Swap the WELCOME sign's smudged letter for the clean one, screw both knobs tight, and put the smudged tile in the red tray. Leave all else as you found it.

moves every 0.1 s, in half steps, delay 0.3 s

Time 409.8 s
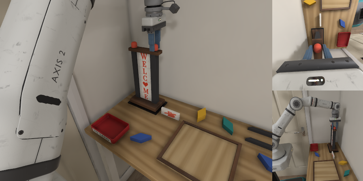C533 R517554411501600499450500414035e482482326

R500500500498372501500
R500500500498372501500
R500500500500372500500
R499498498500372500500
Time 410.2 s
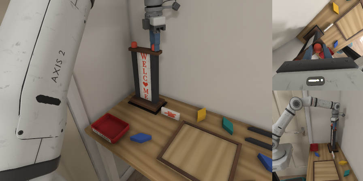C533 R517554411501600500537500407035e482482326

R499498498500372500500
R500500500500370500500
R500500500500370500500
R500500500500372500500
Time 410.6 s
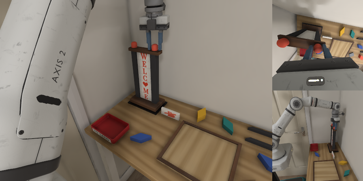C533 R517554411501600499596499471035e482482326

R500500500500372500500
R500500500500372500500
R500498500500372500500
R499498498500372500500
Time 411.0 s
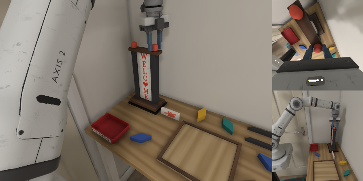C533 R517554411500600499582500557035e482482326

R499500498500372500500
R500500500500370500500
R500500500500370500500
R500500500500380500465
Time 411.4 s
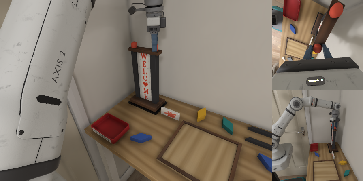C533 R517554411500600499507501600035e482482326

R500498500500422500500
R500498500500468500500
hold
hold
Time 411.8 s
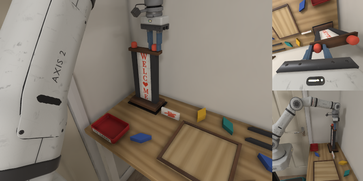C533 R517554411500600499427501568035e482482326

hold
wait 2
R500500500500550500500
R500500500500600500500
R498500501500626500500
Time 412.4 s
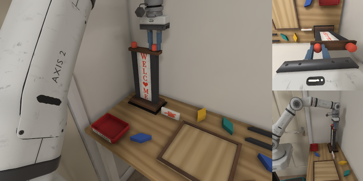C533 R517554411501600499418501557026e482482326

R498500501500628500500
R498500501500628500500
R498500501500628500500
R498500501500628500500
